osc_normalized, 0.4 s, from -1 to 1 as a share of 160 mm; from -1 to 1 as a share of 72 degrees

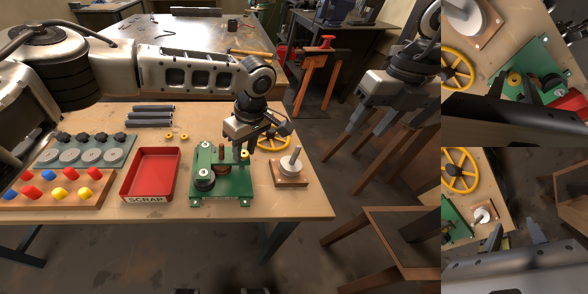R 420 -323 981, 0 0 -100, -10 -99 0, 50. L 436 -63 884, 0 0 -100, -57 82 0, 38. Base. Head 0 46. Camera 121 0 1232, 70 0 -72, 0 -100 0

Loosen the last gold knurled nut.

[0.000, 0.000, 0.000, 0.000, 0.000, 0.000, 0.09, 0.000, 0.000, 0.000, -0.001, 0.001, -0.700, 0.31, 0.000, 0.000, 0.000, 0.000, 0.000]
